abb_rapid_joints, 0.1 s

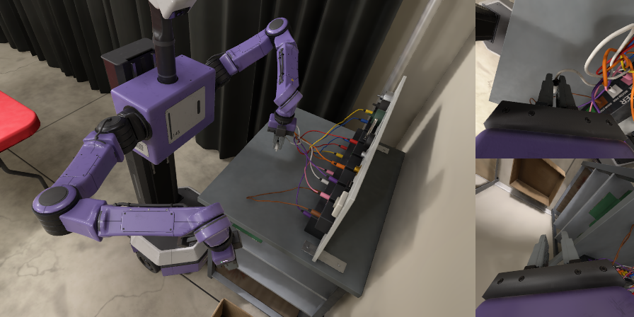R joints 105 67 82 101 -51 -93 16, 543 -297 931, 20 21 -96, -72 70 0, 27. L joints 140 46 50 120 -36 -89 17, 422 175 936, 1 1 -100, 92 38 2, 12. Torso joints 650. Base. Camera 702 -604 1674, -35 60 -72, 82 57 8
T_ROB_R: MoveAbsJ [105.3,66.8,82.0,100.7,-51.3,-93.5,15.7], vmax, fine, tool0;
T_ROB_R: g_MoveTo 27.5;
T_ROB_L: MoveAbsJ [139.5,45.7,50.2,120.0,-36.2,-89.1,17.5], vmax, fine, tool0;
T_ROB_L: g_MoveTo 12.3;
Set_torso [650.0];
Set_base [0.0,0.0,0.0];

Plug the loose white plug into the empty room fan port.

T_ROB_R: MoveAbsJ [105.4,66.8,82.0,100.6,-51.3,-93.5,15.7], vmax, fine, tool0;
T_ROB_L: MoveAbsJ [151.6,56.0,41.0,127.4,-36.9,-88.4,40.4], vmax, fine, tool0;
T_ROB_L: g_MoveTo 0.5;
